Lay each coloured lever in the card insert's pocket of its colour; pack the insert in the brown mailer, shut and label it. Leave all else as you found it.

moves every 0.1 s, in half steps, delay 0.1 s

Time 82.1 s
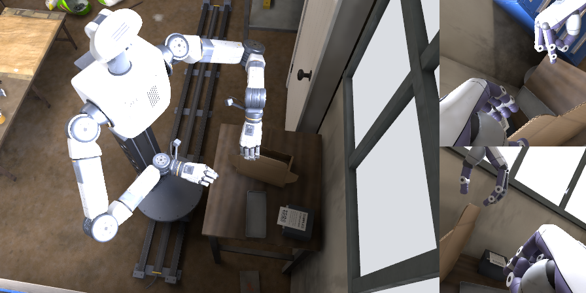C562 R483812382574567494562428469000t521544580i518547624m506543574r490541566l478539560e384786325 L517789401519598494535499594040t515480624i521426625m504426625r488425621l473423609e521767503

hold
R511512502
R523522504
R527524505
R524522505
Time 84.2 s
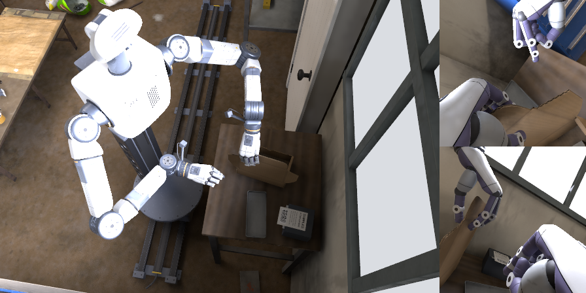C562 R488817383574567494562428469000t521544580i518547624m506543574r490541566l478539560e388789328 L517809401519598494534499594011t515468624i521442626m504443625r488442622l472441609e516774506

Lt500496500i500506500m500505500r500505500l500505500
Lt500496500i500505500m500505500r500505500
Lt499496500
Lt500499500m500501500r500503500l501502500
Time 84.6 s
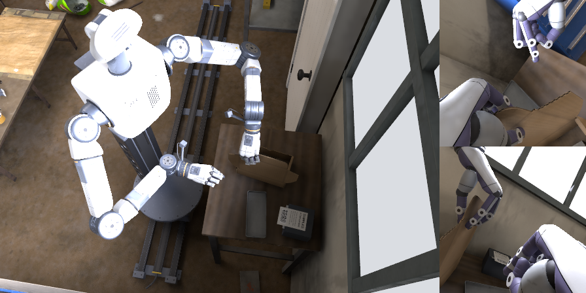C562 R488817383574567494562428469000t521544580i518547624m506543574r490541566l478539560e388789328 L517809401519598494534499594001t515464624i521448626m504448626r488448622l472446609e516774506

Lt501487496i499508497m500503498r500505500l500505500
L501500498500498500500t503475489i499514494m500506496r501504498
L504500495500490500500t504467483i498518491m501509495r501506497
L505500491500480500500r501506497l501502499
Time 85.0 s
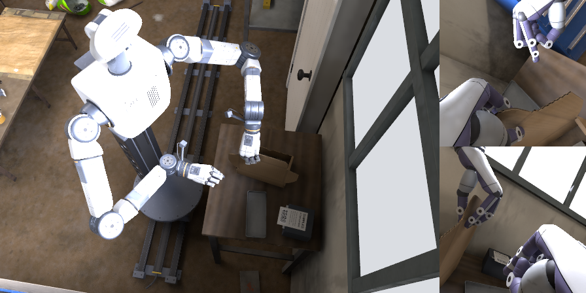C562 R488817383574567494562428469000t521544580i518547624m506543574r490541566l478539560e388789328 L517809400519598494533499594000t516463624i523450625m504449625r488450622l472450609e516774506

L506500487499474502500t504468484i496517492m501509496r501505498
L512500484500472500500i497518492
L513500482500470500500i497518491
R500500500 L514500481500470500500
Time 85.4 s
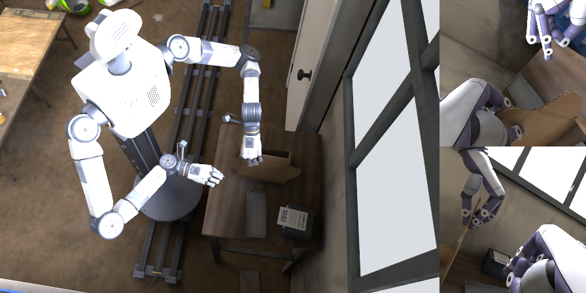C562 R488817383574567494562428469000t521544580i518547624m506543574r490541566l478539560e388789328 L519809398520598498515499599000t516462624i522450626m505450625r488450622l472451609e516777502

L517500483500470500500
L517500483500470500500
L515500486500474500500
L511500491498480499500
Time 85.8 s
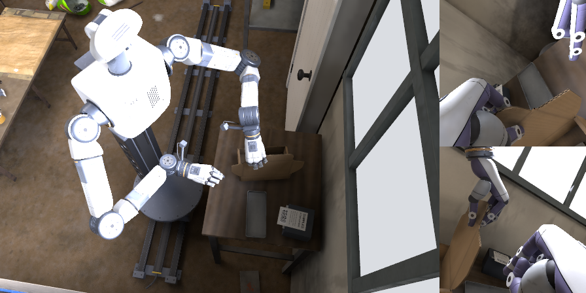C562 R488817383574567494562428469000t521544580i518547624m506543574r490541566l478539560e388789328 L522809394519598502494499600000t516462624i521450625m505450625r488451622l472452608e516779497

L507500495
L501500498500496500500
hold
hold
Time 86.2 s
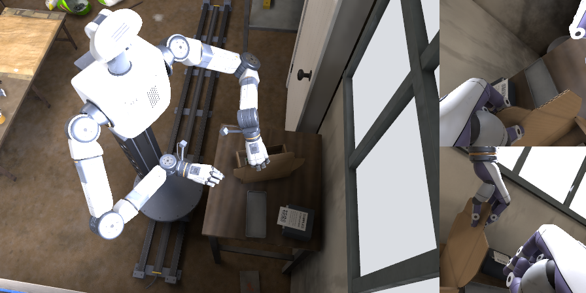C562 R488817383574567494562428469000t521544580i518547624m506543574r490541566l478539560e388789328 L523809393519598503487500599000t516462624i521450625m505450625r488451622l472452609e516780496

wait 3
L499500502
hold
L499500502
Li498518492r501505497l502501500
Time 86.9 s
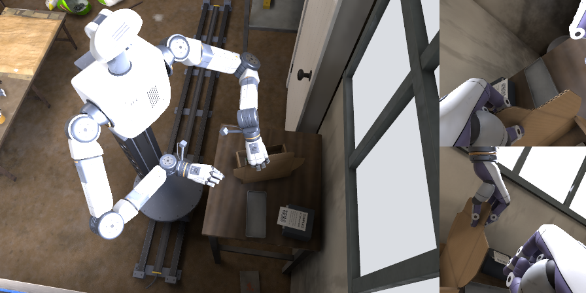C562 R488817383574567494562428469000t521544580i518547624m506543574r490541566l478539560e388789328 L523809393519598503487500599000t516462624i521450625m505450625r488451622l472452609e516780496

hold
R510502501
R531506501500496500500e524494503
R547508501500492500500e534490501 Lm499508496r500504498l499500500
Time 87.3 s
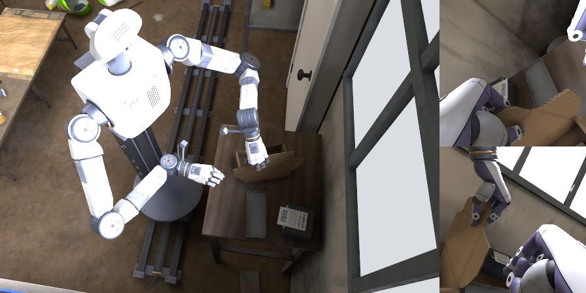C562 R491817383574567495563428469000t521544580i518547624m506543574r490541566l478539560e390788328 L523809394519598503487500599000t516462624i521450626m505450625r488451621l474452609e516780496

R552508501500490500500
R547508507500492500500
R536506516500494500500
R521506524
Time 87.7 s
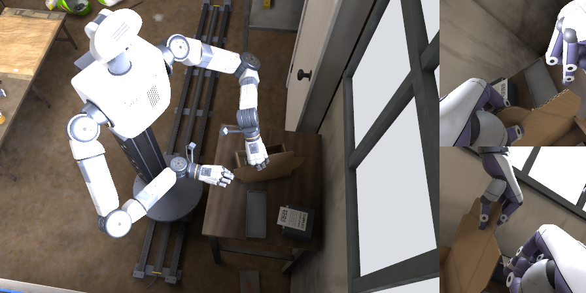C562 R501819385574567499564428473000t521544580i518547624m506543574r490541566l478539560e397788330 L523809393519598503487500599000t516462624i521450626m503450625r487451621l473452609e516780496

R507504522
R500500521
R500500524e513504509
R503500527i499501500
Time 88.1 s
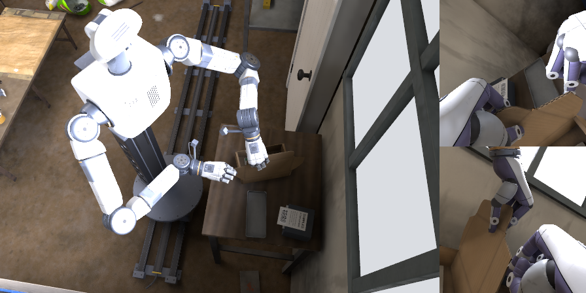C562 R502819390574567499564428473000t521544580i518547624m506543574r490541566l478539560e399790332 L523809394519598503487500599000t516462624i521450626m503450625r487451621l473452609e516780496

R508500528
R512500526i499502501
R514502523
R517502520
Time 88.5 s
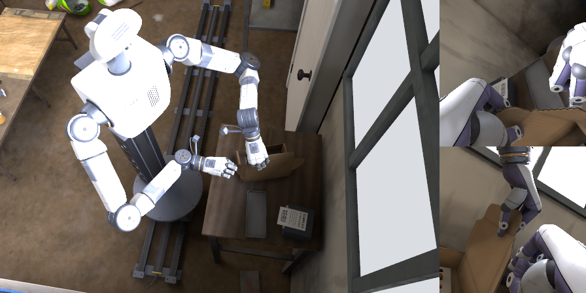C562 R504819395574567499564428473000t521544580i518546624m506543574r490541566l478539560e403792336 L523809394519598503487500599000t515462624i521450625m503450625r487451621l472451609e516780497

R520502517i499504501
R521500513
R519502509
R519502506i499506502e519496506
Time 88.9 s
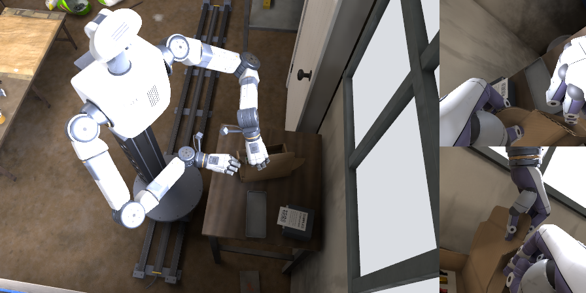C562 R507820398574567500564428473000t521544580i518546623m506543574r490541566l478539560e406793339 L523809394520598503487500599000t515462624i521450625m503450625r487451621l472451609e516780497

R517502502
R514500499i499506502
Ri498507502
R498500496
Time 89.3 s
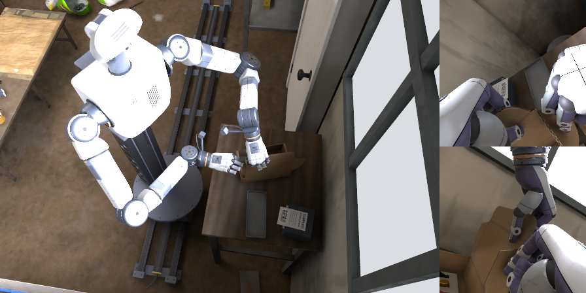C562 R509820398574567500564428474000t521544580i517547624m506543574r490541566l478539560e408792339 L524809394520598503487500599000t515462624i521450625m503450625r487451621l472451609e516780497

R488500495i498507502
R478500492i499503501
R473498485i498508502
R473498479i500501501
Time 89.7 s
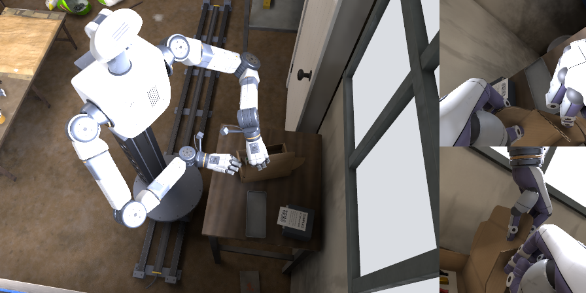C562 R506820397574567499564428473000t521544580i517551625m506543574r490541566l478539560e405792337 L524809394519598503487500599000t515462624i521450625m503450625r487451621l472451609e516780496

R477500477
R483502483i501495499
R494500492
Ri500497499
